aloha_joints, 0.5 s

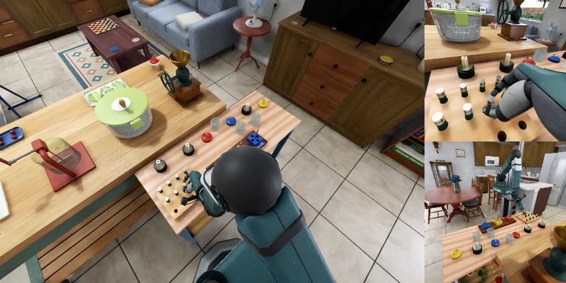R joints -85 46 130 -47 49, 66 506 51, -42 40 -81, 67 74 2, 12, tips 15 28 124, 16 66 126, 6 44 74. Torso joints 726. Base. Head 50 57. Camera -15 227 805, 35 42 -84, 77 -64 0
[-1.488, 0.799, 2.275, -0.818, 0.856, 0.13, 0.015, 0.028, 0.124, 0.016, 0.066, 0.126, 0.006, 0.044, 0.074, 0.726, 0.000, 0.000, 0.000, 0.872, 0.995]

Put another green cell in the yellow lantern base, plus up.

[-1.485, 0.799, 2.275, -0.818, 0.854, 0.12, 0.015, 0.028, 0.124, 0.015, 0.066, 0.126, 0.006, 0.044, 0.075, 0.726, 0.000, 0.000, 0.000, 0.871, 0.995]
